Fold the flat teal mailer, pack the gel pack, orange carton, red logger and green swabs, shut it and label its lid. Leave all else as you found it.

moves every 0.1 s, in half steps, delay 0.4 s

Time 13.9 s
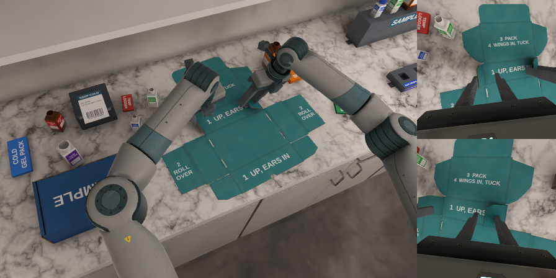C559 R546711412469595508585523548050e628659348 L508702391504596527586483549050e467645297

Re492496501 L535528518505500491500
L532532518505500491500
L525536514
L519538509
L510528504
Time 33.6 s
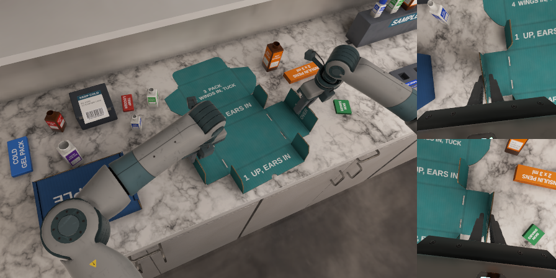C559 R591708406491598516587500549016e665656344 L502708356492598515587500549016e449644284

hold
hold
R500498497500500500484 L500498497500500500484
hold
hold
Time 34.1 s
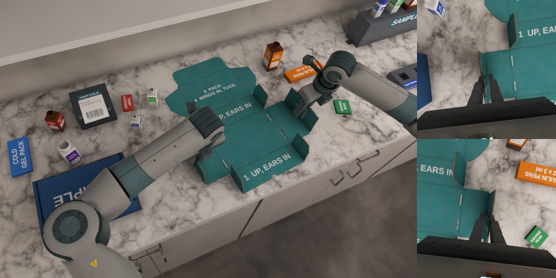C559 R592712406492598516587500549016e665658344 L502712356491598515587500549016e449646284

hold
R494492495 L504492501
R492480493e488484505 L507482501
R488470492 L510472504
R487464491499500502500 L513464503
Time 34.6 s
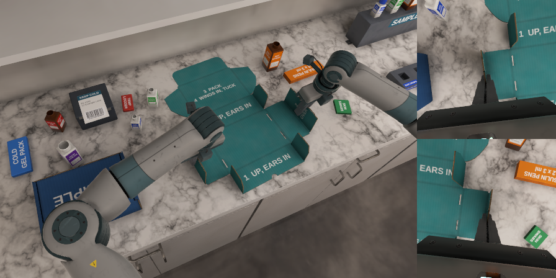C559 R592712406492598516587499549002e665658344 L501712356491598515587500549002e449646283

R484464488 L514462505
R482464487 L516462506
R478462486 L519462509
R475460483 L523460510
R470458482 L528456514
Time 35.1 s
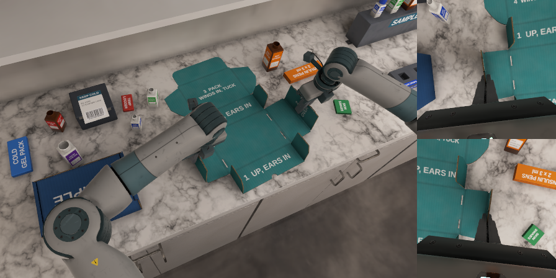C559 R591708406493598516587498549002e664655345 L502708356490598514587502549002e450644284

R466460478 L532456515e528476519
R462464477 L535460518e531474519
R459468474 L540466519e536478523
R454472473 L543470521
R453476472 L546474524
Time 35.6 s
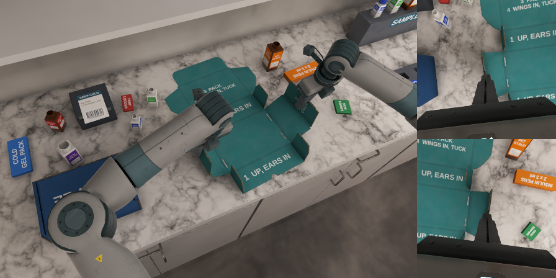C559 R588700404493598516587499548002e662652345 L505700358490598515587501549002e453640286

R451482471 L547480525
R450488469 L550486525
R456494475 L543492521
R470500482
L513500506
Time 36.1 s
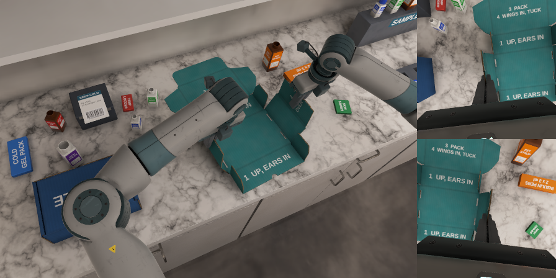C559 R580693399492598516588499548002e656648346 L514693363490598515587501549002e461635292

hold
hold
hold
hold
R519486509500500500533 L479486487500500500533
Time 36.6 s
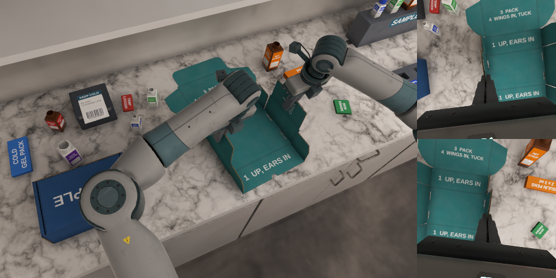C559 R575692396492598516587499549002e653647347 L519692365491598515587501549002e466634295

R541468520502500501500 L459470477503500500500
R556442527505500504500 L444444467506500502500
R556424527506500505500e537462488 L444426464509500505500
R540418521509500505500e525460490 L457418473509500505500
R515424516512500505500 L477424493509500505500
R468450504 L510452528507500504500
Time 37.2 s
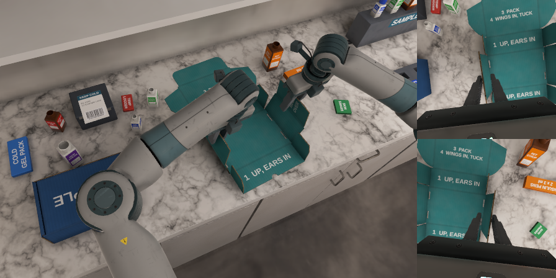C559 R577691398492598516587499549035e654647347 L517691365491598515587501549035e464634293

R426482496506500502500 L538484560506500502500e561484537
R409532498 L542522579504502498500e565510547
R417574504498500499500 L523550584504504495500
R443608514494500498500 L489562576504510490500
R464618519493500496500 L465562565505514488500
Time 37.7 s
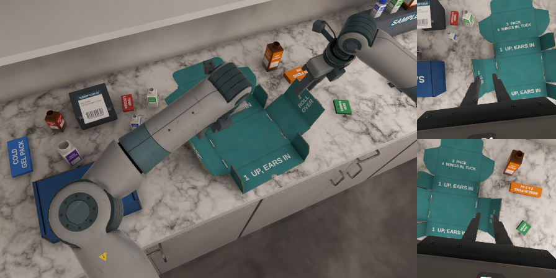C559 R583677402488597522587500549035e659640345 L510677361488597521587500549035e459627288

R484590515 L462542544505512488500
R492550506 L476522521
L492506506
R501502496500500500500
hold
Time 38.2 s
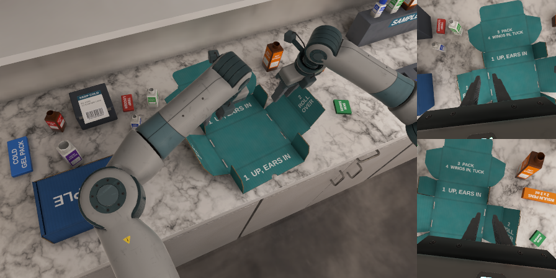C559 R568691404489597520587500549035e646646348 L513685377493597523589496545035e466632294

hold
hold
R489504519
R477510541
R469516560
